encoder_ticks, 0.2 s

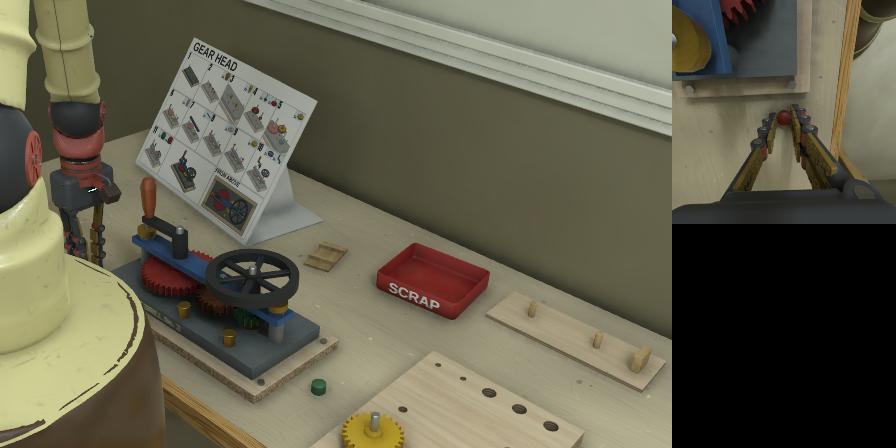R joints -37 31 40 91 -1 18 -45, 437 311 23, 0 -1 -100, -99 12 0, 21. Torso joints 378. Base. Camera -412 -665 823, 76 44 -48, 54 -84 8
1621,2401,2505,3080,2042,2256,1536,21,378,0,0,2048

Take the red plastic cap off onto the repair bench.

1621,2399,2505,3082,2042,2256,1537,42,378,0,0,2048
